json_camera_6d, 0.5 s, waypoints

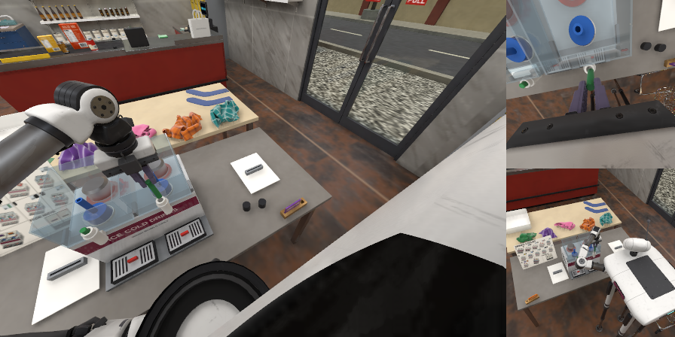R -290 34 464, -1 66 75, 86 -38 35, 14. Base. Camera 741, 0 -67 -74
{"arm": {"position": [-0.290, 0.034, 0.464], "rotation": [-0.517, -0.641, 0.567, 0.856, -0.383, 0.348], "gripper": 0.014}, "base": [0.000, 0.000, 0.000]}

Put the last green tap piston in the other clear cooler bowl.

{"arm": {"position": [-0.292, 0.038, 0.468], "rotation": [-0.518, -0.642, 0.565, 0.855, -0.382, 0.349], "gripper": 0.000}, "base": [0.000, 0.000, 0.000]}
